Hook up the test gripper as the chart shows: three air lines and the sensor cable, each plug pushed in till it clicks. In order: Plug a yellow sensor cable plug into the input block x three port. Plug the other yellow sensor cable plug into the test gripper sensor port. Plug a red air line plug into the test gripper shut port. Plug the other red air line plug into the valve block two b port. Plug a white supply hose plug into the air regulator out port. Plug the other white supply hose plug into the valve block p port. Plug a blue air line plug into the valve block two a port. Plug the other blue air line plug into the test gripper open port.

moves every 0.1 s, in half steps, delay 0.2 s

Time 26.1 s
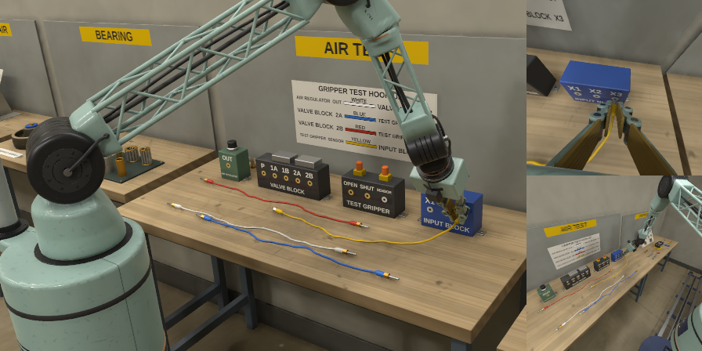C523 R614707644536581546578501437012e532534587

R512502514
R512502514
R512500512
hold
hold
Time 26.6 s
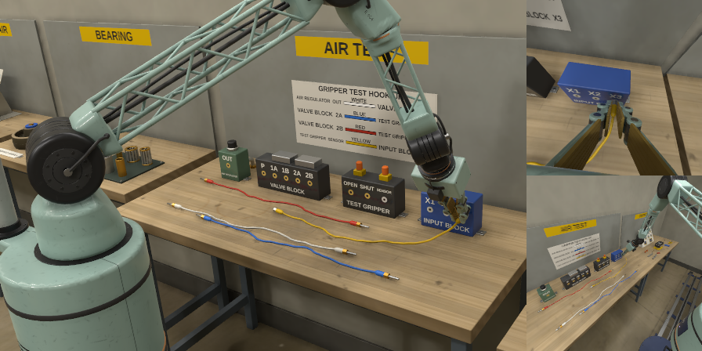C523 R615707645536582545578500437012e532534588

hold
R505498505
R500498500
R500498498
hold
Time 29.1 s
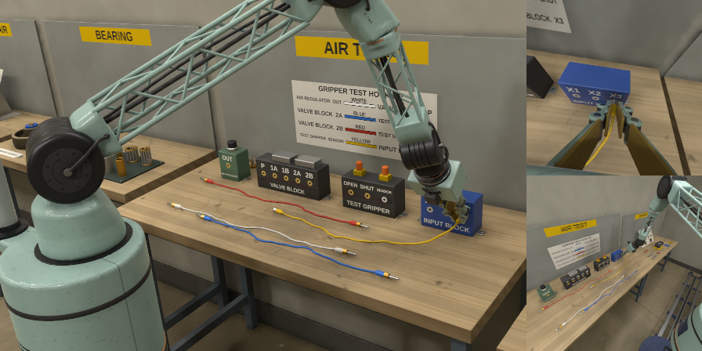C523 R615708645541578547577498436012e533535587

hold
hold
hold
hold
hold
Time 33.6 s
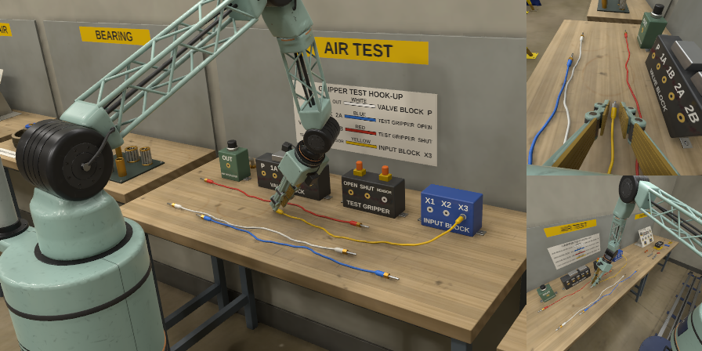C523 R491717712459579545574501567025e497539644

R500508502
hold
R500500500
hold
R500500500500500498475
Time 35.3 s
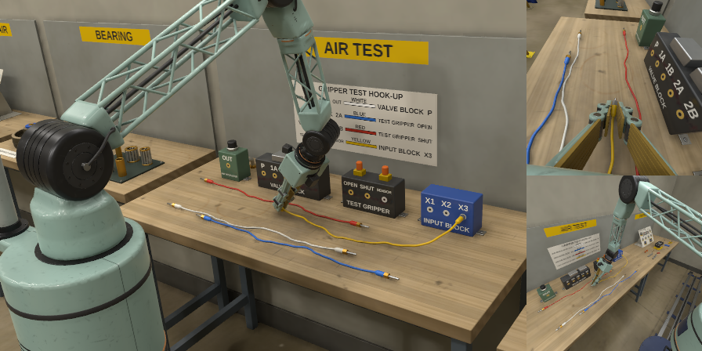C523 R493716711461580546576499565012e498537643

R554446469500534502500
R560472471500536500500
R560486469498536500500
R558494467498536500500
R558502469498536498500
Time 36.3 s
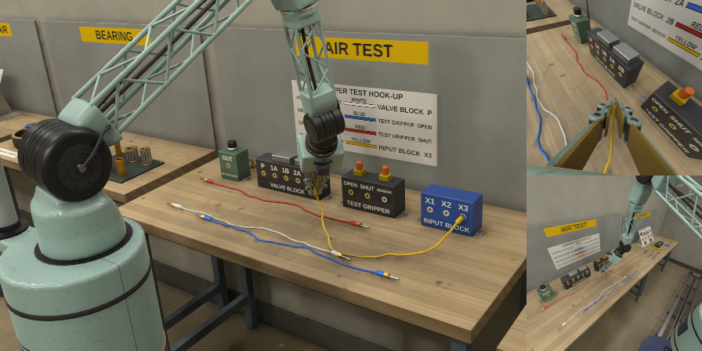C523 R521700696494580560600502508012e501519625

R556504469498536498500
R556504469498536498500
R558504469498538498500
R564504468495538497500
R566506466495538497500
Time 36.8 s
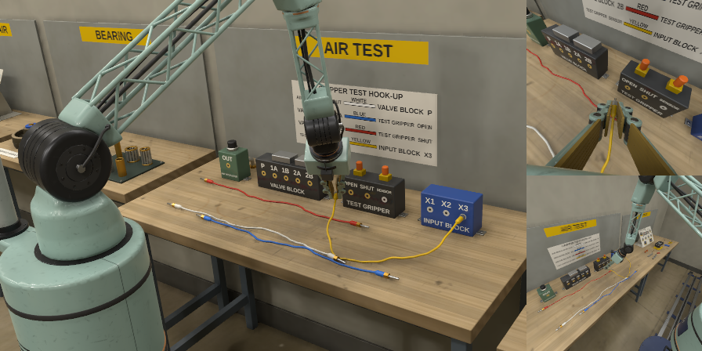C523 R536701688513580558597502475012e503518622

R572510469496538499500
R575512472498534498500
R569516487497528496500
R557518501497522496500
R538518512
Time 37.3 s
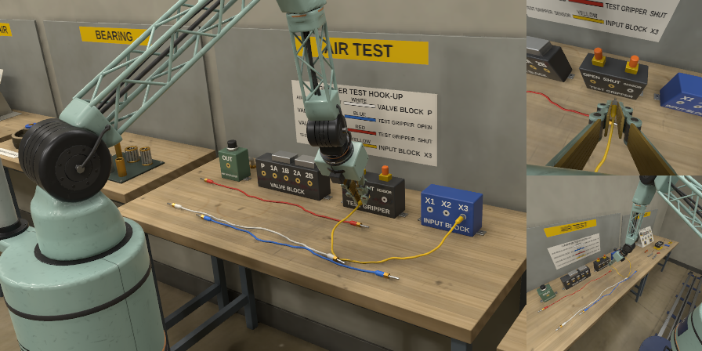C523 R554703679530581550584502445012e506520620

R523514517
R510506513
R501502506500502498500
hold
hold
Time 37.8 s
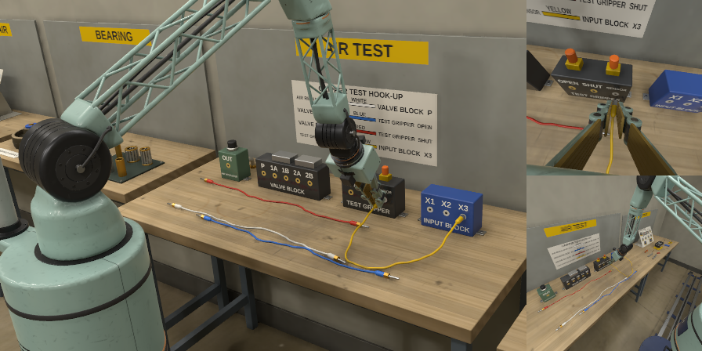C523 R563707681536582545578501437012e507524622

hold
hold
R503500504
R505502505500498500500
R507502507
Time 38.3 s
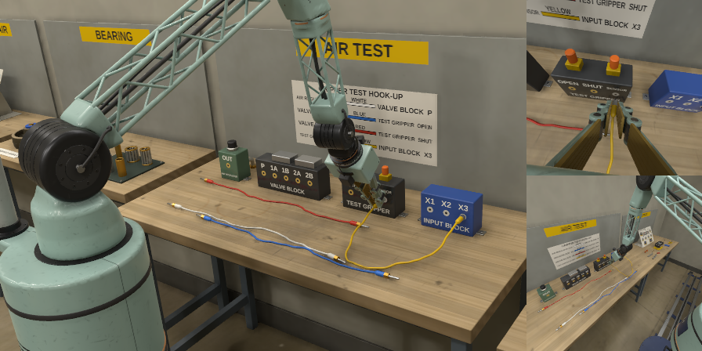C523 R563707681537581545577500437012e507525623

R507500507
R507500509
R505500509
R505500507
R507500507
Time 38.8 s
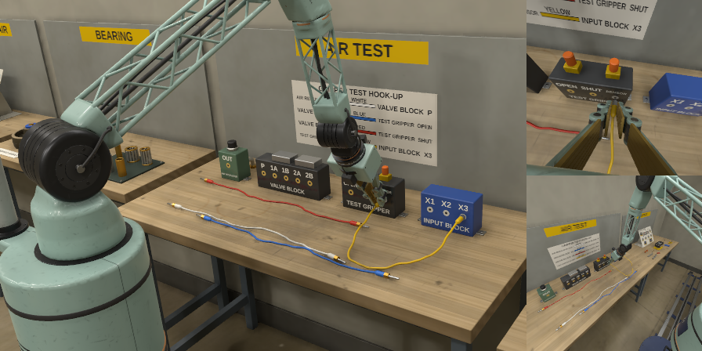C523 R565707683536581545578500438012e507525623

R510500511
R510500511
R510500513
R512500514
R513500516
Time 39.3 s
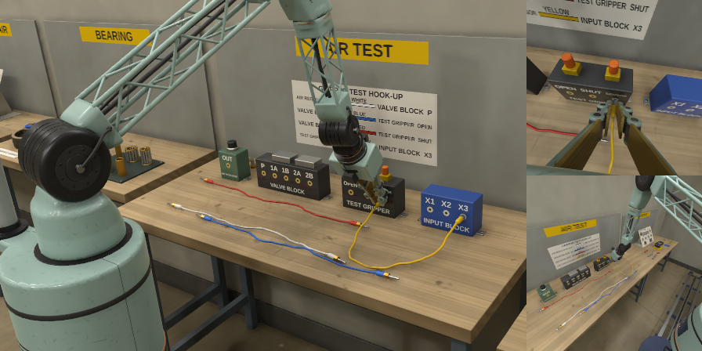C523 R566707684535582545578500438012e507526624

R512500514
hold
hold
R505500505
R500500500
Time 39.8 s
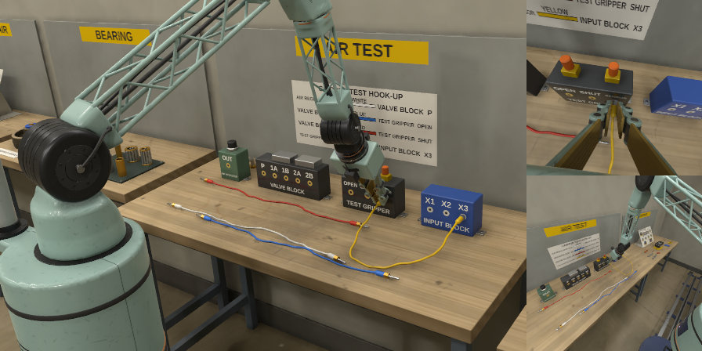C523 R567707685535582544578500438012e507526624

R500500498
hold
hold
R500498500498500502512
hold
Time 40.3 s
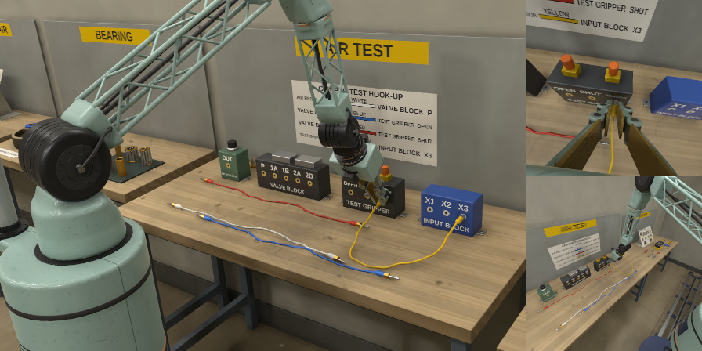C523 R567707685536581546578501438012e508526624

hold
hold
hold
hold
R491482491
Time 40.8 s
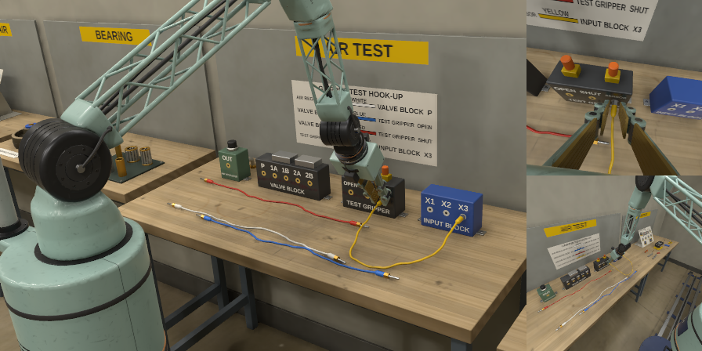C523 R567707685535582545578501438025e507526624

R483464482500502500500
R476454477500512498500
R477462481500524500500
R478478489500532500500
R483484495500536500500
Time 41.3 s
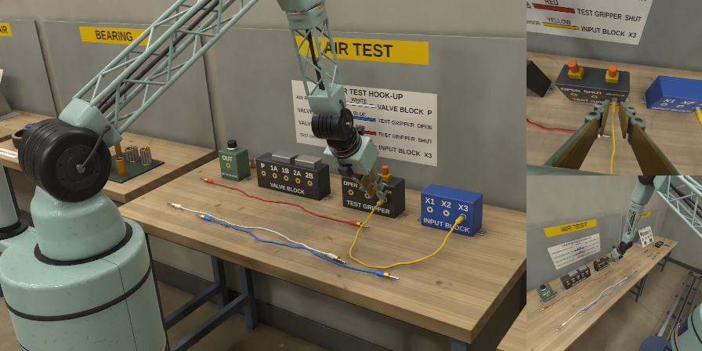C523 R563700681539581544574501433025e504519622

R484494498498538500500
R482498501496540499500
R482502501496540499500
R484506502498540498500
R486506504498540498500
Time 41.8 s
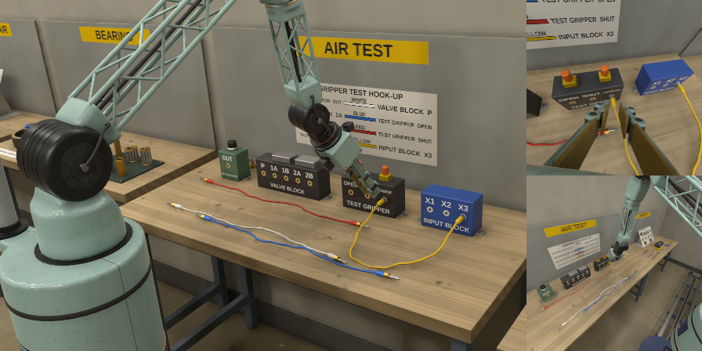C523 R558697680550581530548502413025e493515630

R484508504498540498500
R484508504496540499500
R486510502496540499500
R486510504498540498500
R488510504498538498500
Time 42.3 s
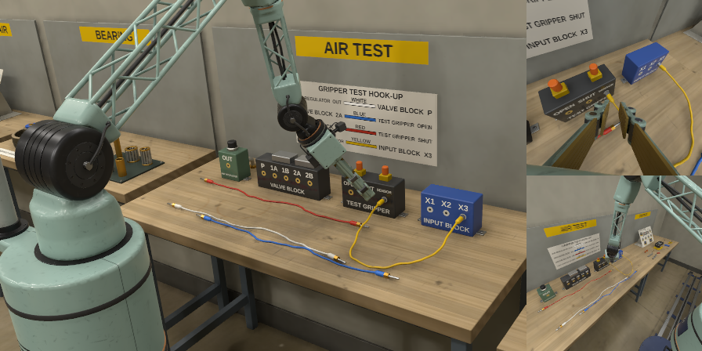C523 R555698680557581510515502401025e483517642

R488510504498538498500
R486510504498538498500
R486512504498540498500
R488512504498538498500
R488512504498538498500
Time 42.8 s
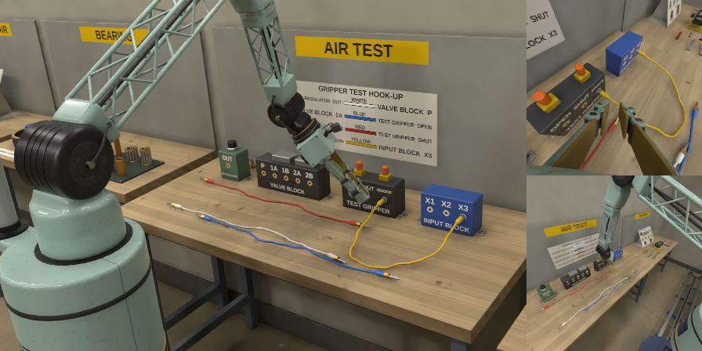C523 R551701681558581489480501402025e477523651

R488512504500538498500
R488514504500538500500
R486516504498536500500
R486514504498532500500
R488514502500526498500
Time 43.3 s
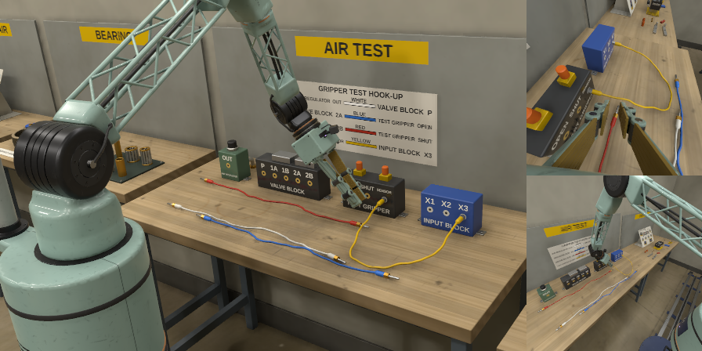C523 R548705682549581467444500417025e474534660

R490514502500518498500
R490514503500512500500
R492510501
hold
hold
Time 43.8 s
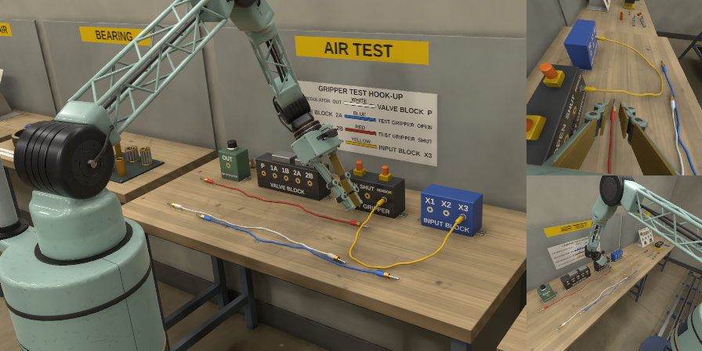C523 R545708683544580460432500427025e474540663

hold
R502518500
R502538500500498500500
R502550500
R500546500500498500500
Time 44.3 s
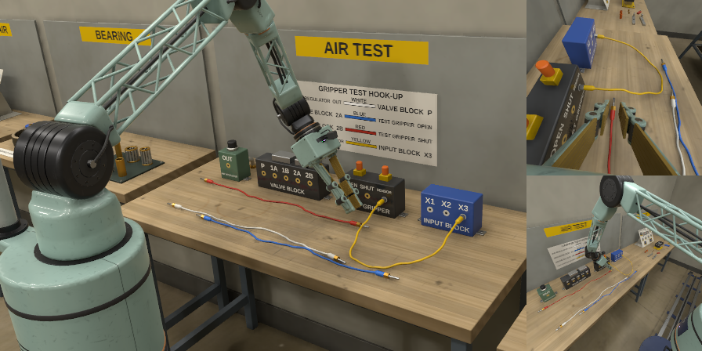C523 R545712682544580460432500427025e475544664

R500536502
R500524502
R500510500
R500502500
R500500500
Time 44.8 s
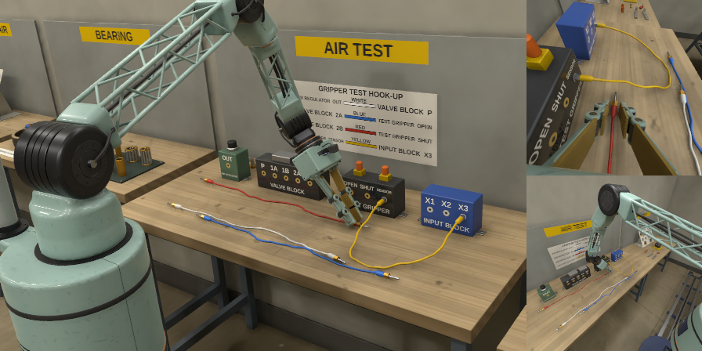C523 R545720682544580460433500426025e476551666

hold
R500500500500498500475
hold
R500500500500500500500
hold
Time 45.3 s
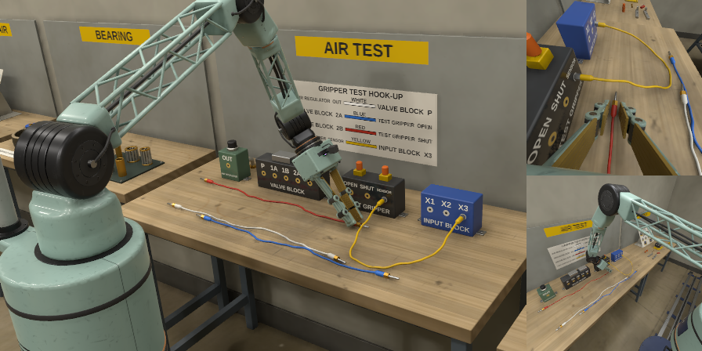C523 R545720682544580460433500425020e476550666

R500500500
hold
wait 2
R498478502
R496452503
R497428496
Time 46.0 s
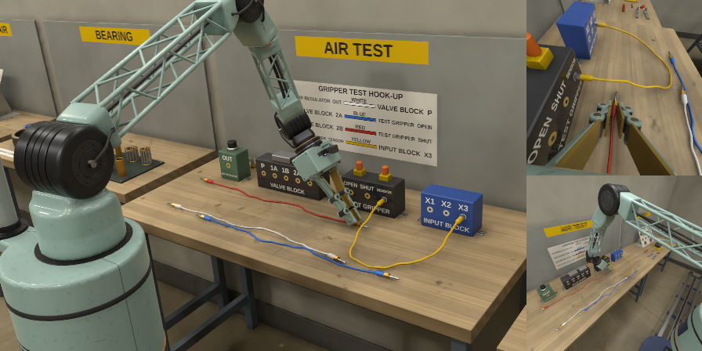C523 R545720682544580460433500426012e476550666

R500424490498498500500
R505450491498486502500
R504482497498472500500
R506502501498464498500
R503504504500462498500
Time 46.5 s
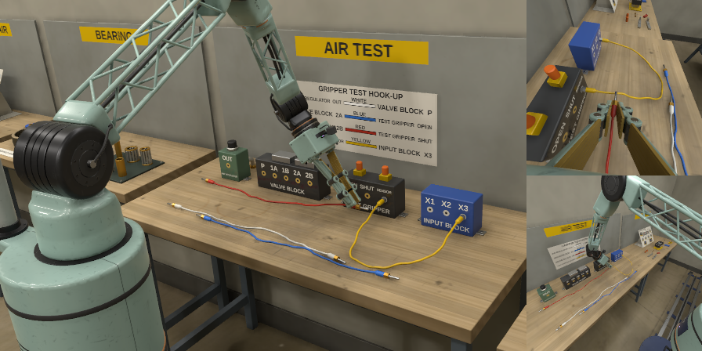C523 R545705681547581465440500420012e473536661

R501500504500462500500
R500500502502462502500
R502500502502462502500
R502502502500462502500
R500500502500464502500
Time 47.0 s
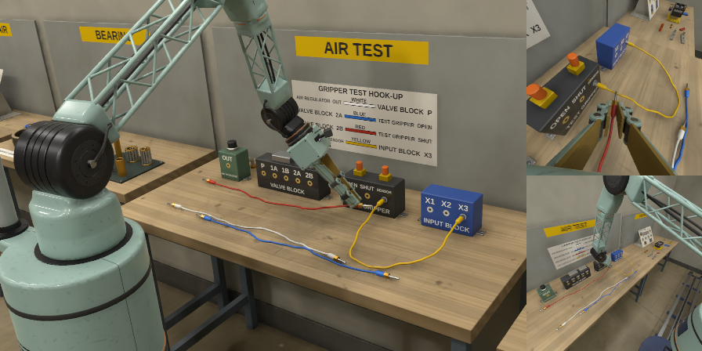C523 R546705682557580483471500404012e472530658

R500500502500464502500
R502500502500462502500
R502502502500462502500
R502502502502462502500
R503500504502462502500
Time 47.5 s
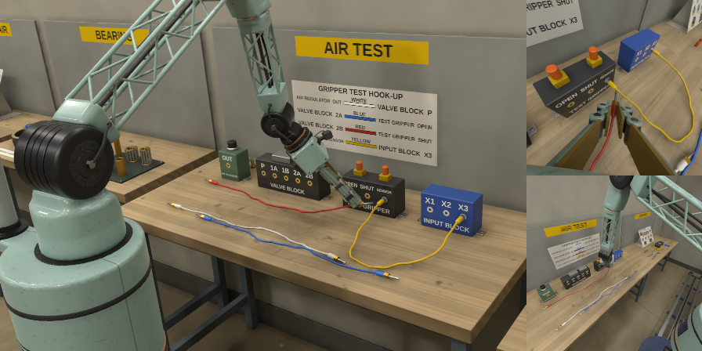C523 R547706683559581502505499400012e476525653

R503500504502462502500
R503500504502462502500
R502500502502462502500
R502500502502460502500
R504500501502460502500
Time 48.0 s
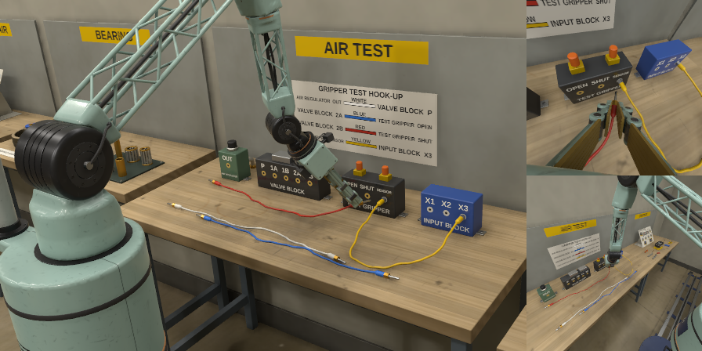C523 R546706684555581522539499408012e483522646

R505500503503462504500
R505500503501462504500
R505500503502464502500
R505500503502468502500
R505502503502476502500
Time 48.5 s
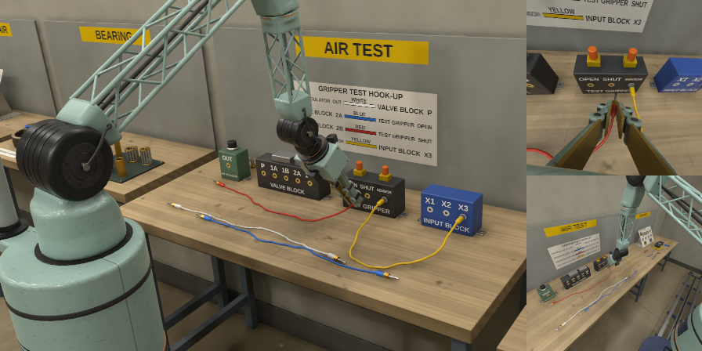C523 R547706684544581538568498426012e493521636

R510502511502486502500
R517504516502494502500
R514504512
hold
hold
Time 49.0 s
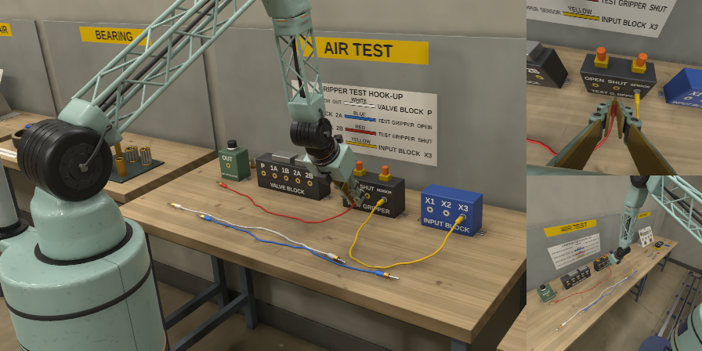C523 R549707687536582545578500437012e499523631

hold
R500500502
R501500504496500503500
R501500508491500505500
R503500510493500505500
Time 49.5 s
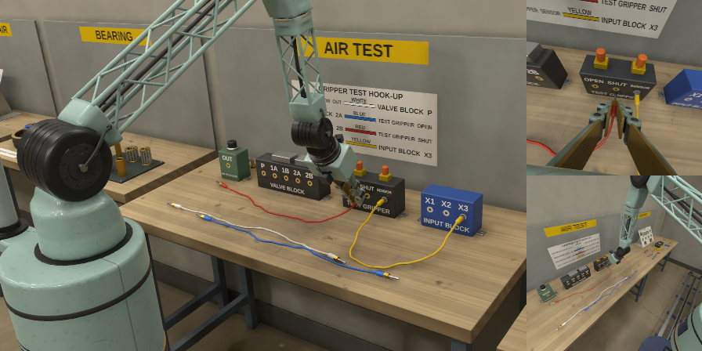C523 R549707687536581545578500437012e499523631

R505498507
R505500505
R505500507
R505500507
R505500505
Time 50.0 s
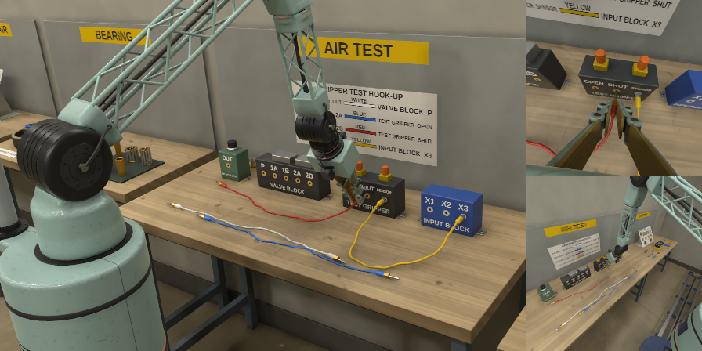C523 R550707689534584542578500437012e498522632

R505498505
R505500505
hold
hold
hold
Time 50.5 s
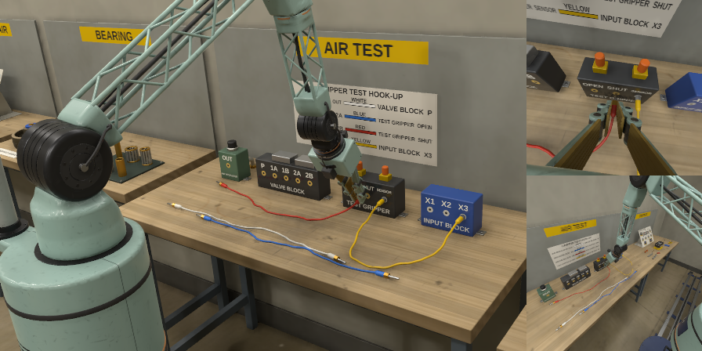C523 R551707690534584542578500437012e498522632

hold
R507500507
R515500516
R518500524
R522498527502500500500
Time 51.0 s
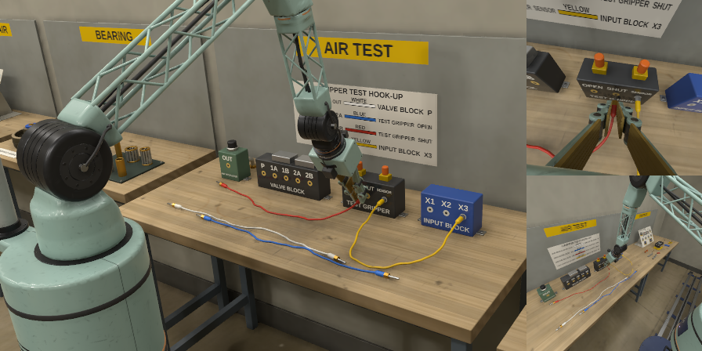C523 R552707691534584542578500437012e498523632

R522498527
R527496530
R520498525
R513496516
hold
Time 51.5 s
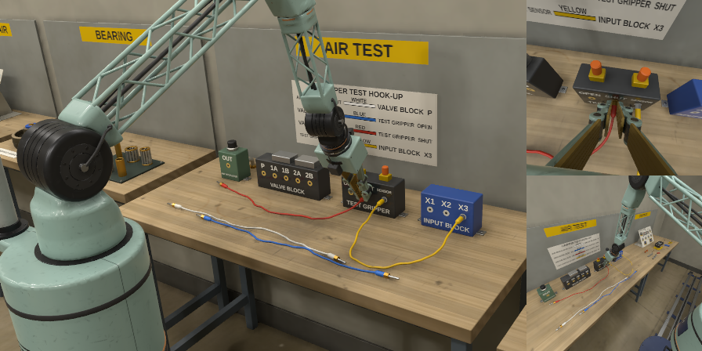C523 R555707695532586540578501437012e499524633

hold
hold
R505496507
R500496502
R500496500
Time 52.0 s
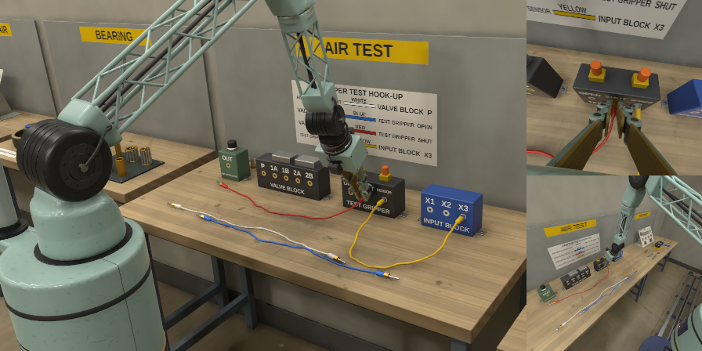C523 R555707695532586540578500437012e498524633

hold
hold
hold
R500500500500498502500
hold
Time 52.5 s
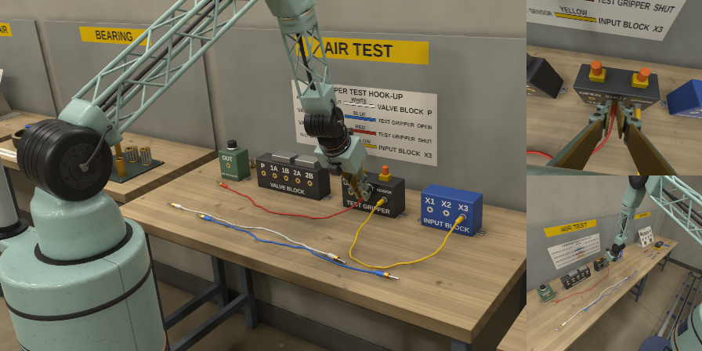C523 R555707695534584542578500437012e499524633

hold
R498500500501502496500
hold
hold
hold
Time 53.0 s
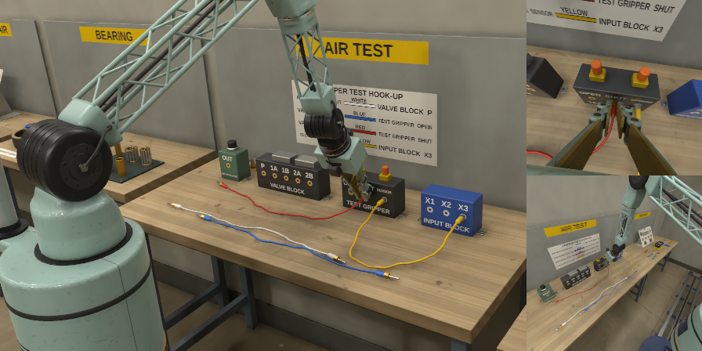C523 R555707695534584542578500437012e499524633

hold
R500498500500500500513
R500498500
hold
hold
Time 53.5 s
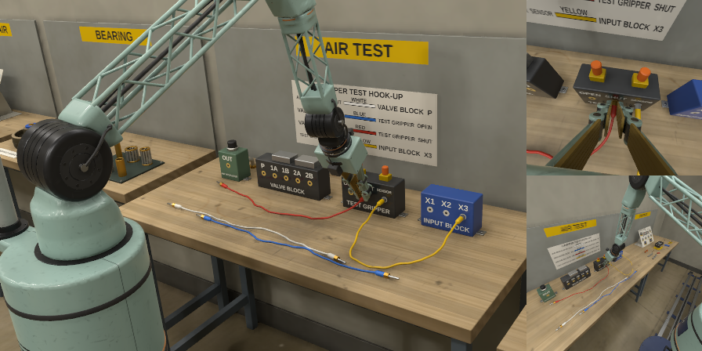C523 R555707695532585542578501438018e499524632

hold
hold
R491480491501502496500
R476462488
R447448498502496498500
R426454517500490500500
